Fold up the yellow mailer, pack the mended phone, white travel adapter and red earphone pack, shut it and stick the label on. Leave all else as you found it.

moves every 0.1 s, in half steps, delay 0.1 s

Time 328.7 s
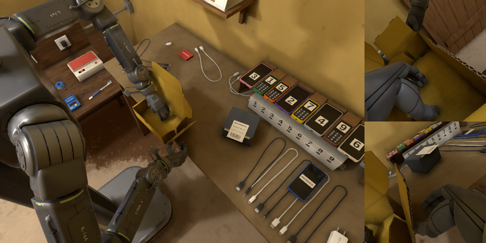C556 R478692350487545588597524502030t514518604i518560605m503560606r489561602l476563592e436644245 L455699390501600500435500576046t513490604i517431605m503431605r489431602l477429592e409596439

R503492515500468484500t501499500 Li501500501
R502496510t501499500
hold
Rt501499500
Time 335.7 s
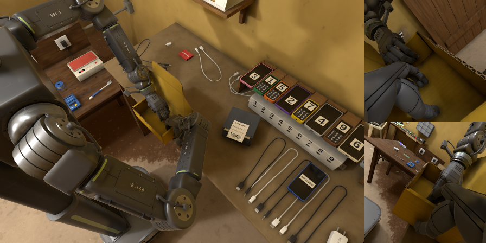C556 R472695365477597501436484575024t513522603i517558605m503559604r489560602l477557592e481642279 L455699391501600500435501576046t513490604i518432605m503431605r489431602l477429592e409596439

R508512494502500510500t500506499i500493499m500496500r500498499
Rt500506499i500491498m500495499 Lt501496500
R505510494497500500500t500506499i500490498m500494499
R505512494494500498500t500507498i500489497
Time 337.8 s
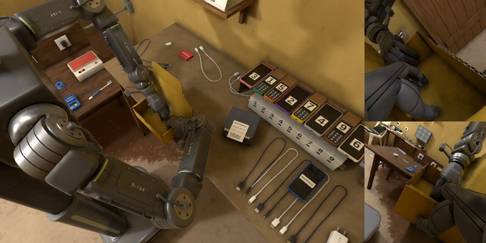C556 R473696365471596502436479574018t514527602i518557605m503558605r490559602l477558592e481643280 L455699390500600500435500576046t513491605i517432605m504432605r489431602l477429592e409596439

Rt503528487i499480493m501489497r500497500l500498500 Lt501497500i500497500
Rt504529486i499480493m501489497r500496499l500498500 Lm500500501
Lt501496500
Ri498484494m500493498r500497500l500498500 Li500496500
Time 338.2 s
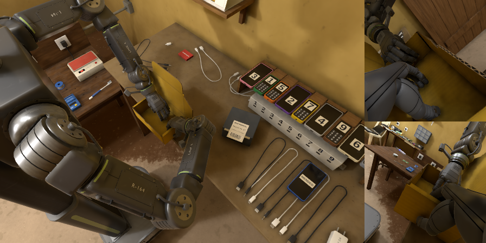C556 R473696364471596502436479574009t514530602i518550604m504551604r490555601l477556592e481643280 L455699390500600500435501576046t513492604i518433605m504432605r489431602l477429592e409596439

Ri499488495m500497499r500498500
Rm500499500r500498500l500498500 Lt501495500i500495500m500499501
Rr500498500l500498500
R497508503494500495500t504526486r500498500 Lt501495500m499499501
R502516501489500491500m500499499r500498500l500498500 Lt500494500
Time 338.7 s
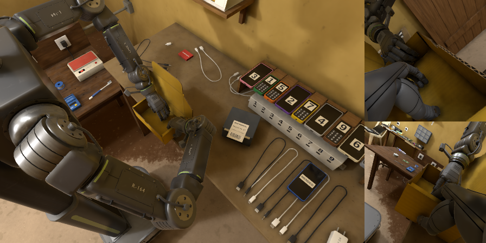C556 R473696364471596502436479574004t513531602i518547604m504549604r490552601l477554592e481643280 L455699390500600500435500576047t513491604i518432605m504432605r489431602l477429592e408596439

R502522501488502490500r500498500
R500526500491502492500t503524487m500497499r500498500l500498500 Li501495500
Rt503523488i499487495 Lt501495501
Rt502521489i499485494m500495498r500497499l500498499 Lm500500502
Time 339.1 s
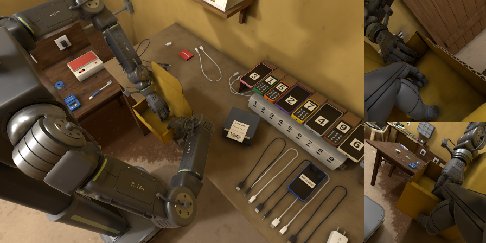C556 R474697364476597497435486575004t514533601i518549604m504550604r490551601l477553592e482642281 L455699390501600500435500576047t512490604i517430605m503431605r489431602l477429592e409596439

R499522502l500497499 Li500499501
Li500503501
Li500501500m501500501
Lt501491499i500505500m501502500
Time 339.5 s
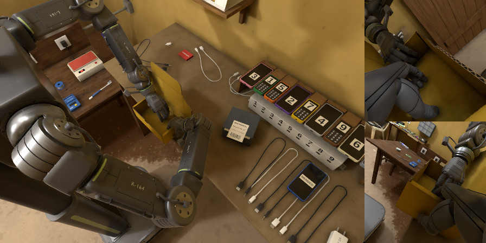C556 R474697364477597497435487575003t515534600i520549604m503550604r490551601l477552591e482642281 L455699390500600500435500576048t512490605i518427606m503431605r489431602l477429592e409596439

Rt501516493i497488495m500496498r500498499l500499500 Lt502482497i499510499m501504499
R497516500497502497500t500506498i499496499m500499500r500499500 L496524502t502474494i499514499m501507499
R494510500498502493500t500499500i500501500m500501500r500501500l500501500 Lt502476495i499513499m500506499
R493504502499502489500t500499500i501501500m500501500r500502500 L499524502t502485498i500512499m500501500
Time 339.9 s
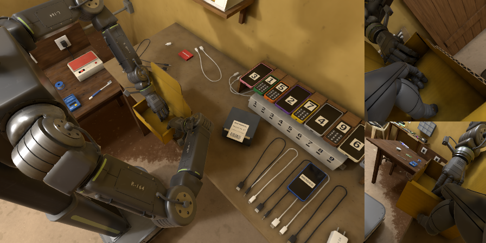C556 R474698364478597497435488575005t515533601i520550605m503550604r490551601l477552592e482642281 L455699390500600500435501576033t512479603i517429605m504436604r489431602l477429592e409596439

R492492504500502484500t500499500i501502500m500502500r500502500l500502500 Lt499516503i501504501m500496501r500502500l500502500
R489476507503504481500t500499500i501502500m500503500r500503500l500503500 Lt499521504i500501501m500492502r500500501l500500499
R489470507503504481500t499494501i500507500m500506500r500507500l500508500 Lt499520503m500491502r500499500l500499500
R492476506503502487500t499484502i499513500m500512501r500512501l500511500 Lt499521502i500500501m500491501r500499500
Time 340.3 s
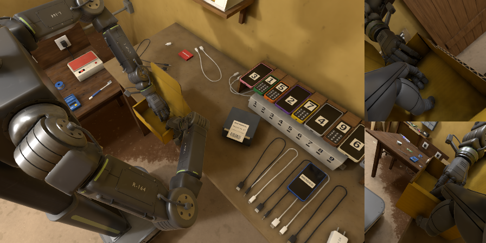C556 R473696364486599497435493576012t515529602i521552605m503553604r490554601l477555591e482642280 L456699390501600498435503576029t514475602i518432605m504435604r489432602l477430592e407598440

Rt498475502i499517501m500516501r500512501l499517500 Lt499522502m499492501
Rt499480502i498514501m500514501r500512501l500514500 Lt499523501m499493501
Rt499490501i498509500r500510500 Lt499523501
Rm500504500 Lt499522501
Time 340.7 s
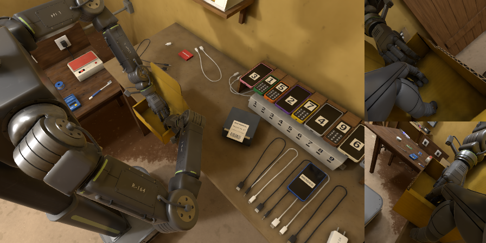C556 R473694365490600498435495576053t513505604i519571606m503571605r490570603l477574592e482641278 L455699390501600499435501576043t513486603i518431605m503429605r489431602l477429592e408597439

Rt500501500 L499500502500500500500t499520500i499500501m500498502
Rt500501500l500501500 Lt499518499
Lm500500501
Lt500492501m500500501
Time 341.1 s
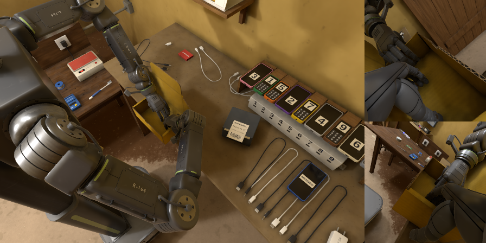C556 R473694365490599498435495576054t513506604i518573605m503572605r490573602l477575592e482641278 L456699390500600499435501576062t512504604i518431606m503428606r489431602l477429592e409596439

Lt500486501m500501500
Lt501486501i500501499m500502500
R497498497 L494510500i500500499m500502500
R496494499500500497500 L492524504502500501500t500495500m500503500
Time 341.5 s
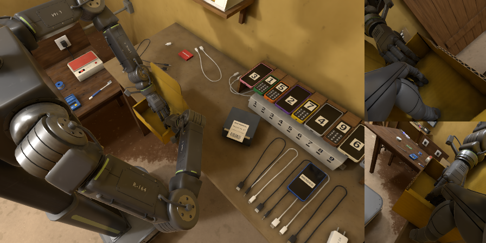C556 R473694365490599498435495576054t513506604i518573605m503572605r490573602l477575592e482641278 L456699390501600499435502576051t512494605i517432606m503428606r489431602l477429592e408597440

R496474499498504496500 L491528505503500503500t500495500
R498448499497510497500 L491528505t501494500m500504500
R503424500497514500500 L491528505502500501500t501494500m500505501
R507410501497518503500 Lt501494500i501500500m501506501
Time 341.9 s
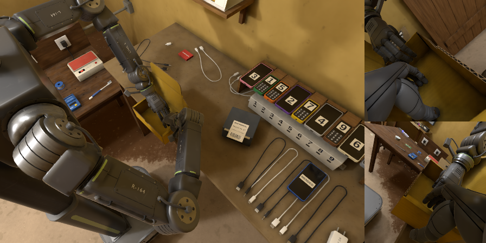C556 R472689364492600498437497578054t513506604i518573605m503572605r490573602l477575592e483639277 L455699390500600500435500576051t512493604i517431605m503427605r489431602l477429592e409596439

R517420496495520512500 Lt501493500m501507501
R529446488495526522500 Lm501508501
R541470479493530530500 Lt501493500i501501501m501509501
R549484473493532536500 Lt502492500m501510501
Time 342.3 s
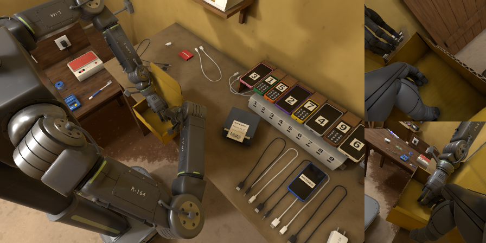C556 R475678363485599497447495585054t513506604i518573605m503572605r490573602l477575592e486635274 L455699390501600500435500576051t512492604i517430605m503427605r489431602l477429592e409596439

R551490470492532538500 Lm501511500
R551492470492532538500 Lt502491500i501502500m501512500
R548492470491532539500 Lm500512500
R548492470491532539500 Lm500509500
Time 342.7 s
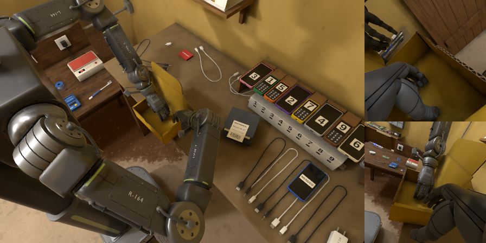C556 R482676358465593497464489593054t513506604i518573605m503572605r490573602l477575592e486633270 L455699390501600500435501576048t512492604i518430605m504432605r489431602l477429592e408597440

R548492470492532538500 Lt502491500
R548490470492532538500 Lt502490500
R548490470492532538500
R547490472492534538500 Lt502489500i501503500m499507500
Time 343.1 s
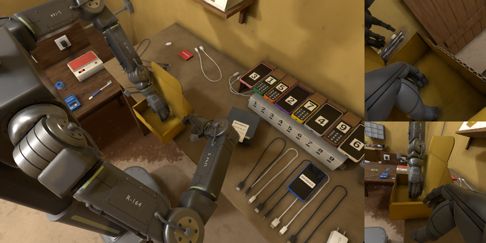C556 R489674353446584501484488598054t513506604i518573605m503572605r490573602l477575592e485631267 L455699390501600500435501576048t512492604i518431605m504432605r489431602l477429592e409596439

R545492478492534538500
R538494485495534537500 Lt502488501i501503501m499507501
R533498499499536536500 Lt502488500i501504501m500505501
R525502511503536534500
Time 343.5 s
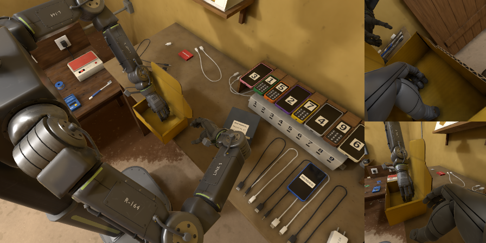C556 R496673350431571510504490599054t513506604i518573605m503572605r490573602l477575592e485630265 L455699390500600500435500576047t512492605i517430605m503434605r489431602l477429592e409596439

R520506520507538532500 Lt502488499
R516506524510538532500 Lm500503500
R514506527510540532500 Li501505500
R512506529508540530500 Lt503487499
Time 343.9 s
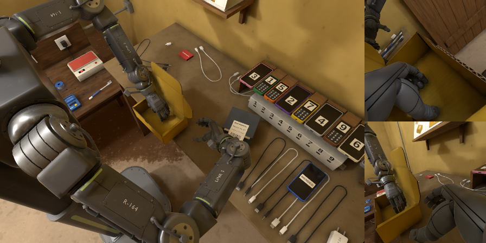C556 R499673353423557528526489596054t513506604i518573605m503572605r490573602l477575592e483633264 L455699390501600500435500576047t512491605i517430606m503433605r489431602l477429592e409596439

R506506534508538530500 Lm500502501
R494506539510534529500 Li501506500
R476504545509528526500
R456504549509520521500 Li501507500m500501501
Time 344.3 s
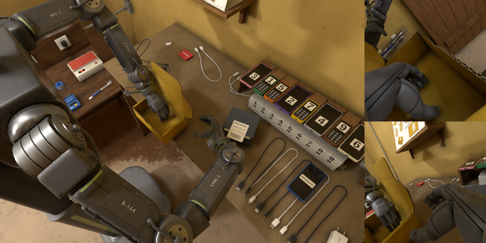C556 R500673359422542546546490588054t513506604i518573605m503572605r490573602l477575592e479637264 L455699390500600500435500576047t512491605i518430605m503433605r489431602l477429592e409596439

R448504534507516514500e462526492 Lt503487499
R444504511506514508500 Lm500500501
R448502488506516502500 Lt503486499i501508500
R448502478507516498500 Lm500500501
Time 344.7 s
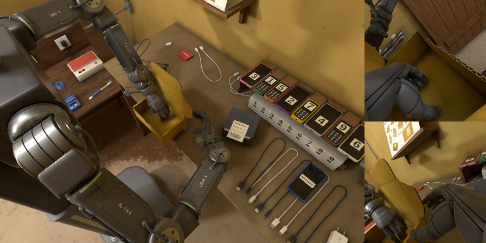C556 R492673364424535554555490583054t513506604i518573605m503572605r490573602l477575592e473641263 L455699390500600500435500576047t512491605i518430605m503433605r489431602l477429592e409596439

R448502478505516497500 Lm500500501
R446502483505516497500i499499500 Lm500499501
R444502492505516497500 Li501509500
R440502500507516495500i500498501 Li501510499
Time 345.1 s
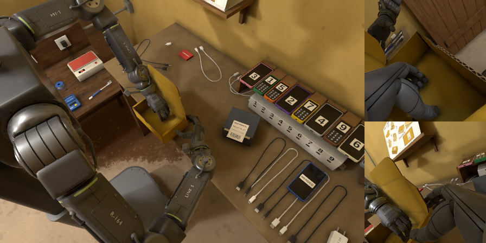C556 R484674360430534562562487577055t513506604i517575605m503572605r490573602l477575592e466641256 L455699390500600500435500576047t512491605i518430606m503433605r489431602l477429592e409596439

R443504509507518495500i501497501 Lm500498501
R445504519505518494500i501496501 Lt503486498
R450502531505518494500 Lm500498501
R458502541505518494500i501495500
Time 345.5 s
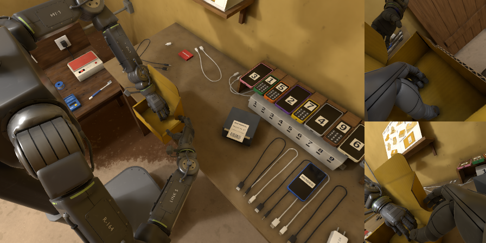C556 R476674362437534570569483570055t513506604i517575606m503572605r490573602l477575592e458643252 L455699390500600500435500576045t512490604i519432605m503433605r489431602l477429592e409596439

R466502547505518494500i501495500 Lt503488499m500497502
R474502553505518494500i501496500 Li500507500m500496502
R481502554505518494500 Lt502493500
R488502555505518494500 Lt501496501m500495502
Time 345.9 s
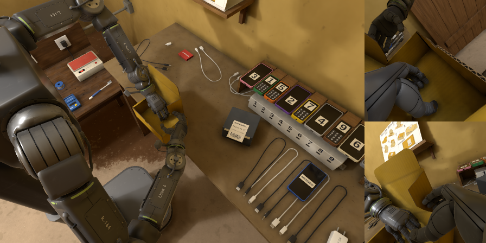C556 R471674368446534577575479562053t513506604i518570606m503572605r490573602l477575592e453646254 L455699390501600500435501576036t514482603i518433605m503433605r489431602l477429592e408597439

R495504553505516494500 Lt500499501i499507501
R499506551504514495500i500502500 Lt500502501
R502504541503510497500i500503500 Lt499505501i499506500m500494502
R503504528m500501501 Lt499506501
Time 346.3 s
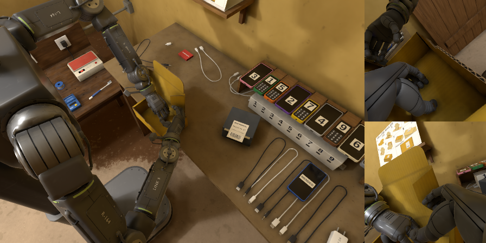C556 R471675376454533582580475555052t513506604i518570606m503572605r490573602l477575592e449651259 L455699390501600499435501576035t514481604i518433606m503433605r489431602l477429592e408597440

Rm500502501 Lt499508501
Lt499510501i500504500
Rm500502500 Lt499511501m501493501
R501500506498500499500 Lt499513501i500503500
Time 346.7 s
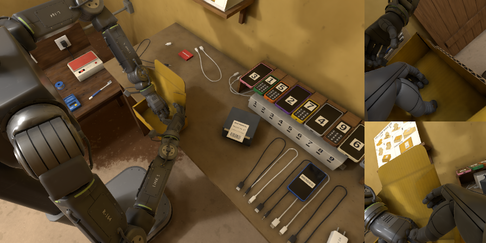C556 R471675378455533583581474553053t513506604i518572606m503572606r490573602l477575592e449653262 L455699390501600499435501576035t514481604i517434605m503433605r489431602l477429592e408597440

Lt499514501m501492501
Rm500502500 Lt498516501i500502500
Lt498517501i500501501m500493502
Rm500503500 Lt498519501m500493502
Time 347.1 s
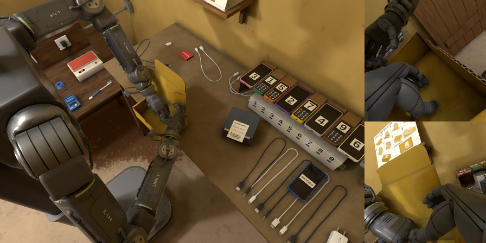C556 R471675378456533583581474553053t513506604i518572606m503572605r490573602l477575592e449653261 L455699390501600499435501576037t514482604i517434605m504432605r489431602l477429592e408597439

L494522508t498520501i501500501
L497516510t498519500i501499501
R502502501 L509512518t498517499i501499500
R498500499500498500500 L521512528500502500500i501499500m500497501
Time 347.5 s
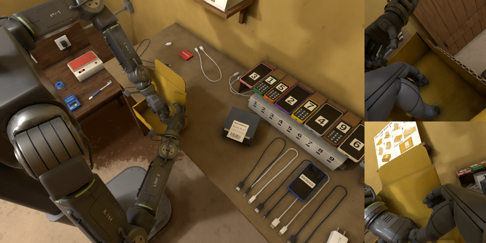C556 R471675379456533583581474553054t513506604i518572606m503572605r490573602l477575592e450653261 L455699390500600499435501576057t512500605i518433606m504428606r489431602l477429592e409596439

R495500493499496502500 L534512537t500496500i500499500m499498501
R495500491 L542512540t501489500m499500501
R495500488499494502500 L543512542503502503500t501488500m498501501
R496500489499494502500 L545512543t500490500i499500500m498502501
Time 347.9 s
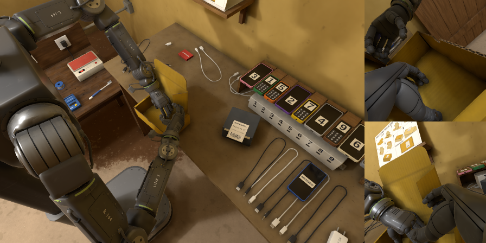C556 R470675378454533583580474554055t513506604i518572606m503574605r490573602l477575592e450652260 L460699395501600499436502577056t513497604i519432606m504426605r489431602l477429592e409596439

R508500491497494503500m501500500 L545512543504504501500t499491500m498503501
R527498496496494505500m500499500e527492499 L544512544t499492500m499504501
R542496496493492502500m500498500e555478497 L544512544i498500499m499505501e513520485
R549492491485488496500 L545512546502502501500t500494500m499506501e507526488
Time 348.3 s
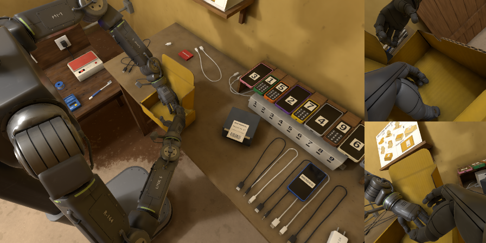C556 R473674376451534580578477558054t513506604i518572606m503574605r490573602l477575592e454650259 L468699401501600499438501578049t513491604i518432605m504427605r489431602l477429592e413596436

R543490486476486488500 L533502535m498507501e501518496
R532486480470486480500 L513484522t500495500i501500500m498507501e492494506
R523486475467486475500 L494458508498500499500e479470522
R517484467463486472500e648340507 L482428500492500494500t500501500m500503500
